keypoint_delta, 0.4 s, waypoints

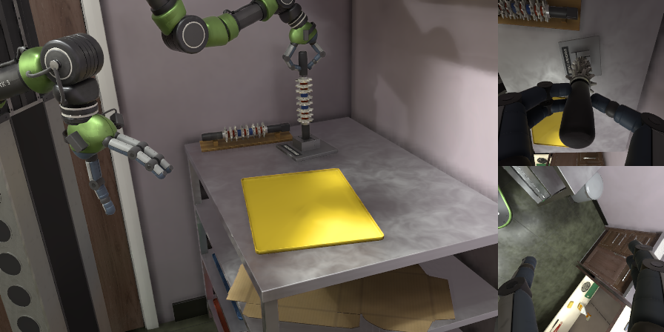R -226 356 771, 54 82 -18, 78 -57 -25, 126, tips 0 -75 146, 12 74 147, -12 74 147. L 152 357 1595, -1 100 0, 99 1 15, 22, tips 0 20 128, 12 -20 130, -12 -20 130. Base. Camera 1435, -3 39 92, 100 7 0

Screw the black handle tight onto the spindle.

R500500501i500500500m500500500 L499500500476499473529500527t500494498i500505499m500505499 B500500500
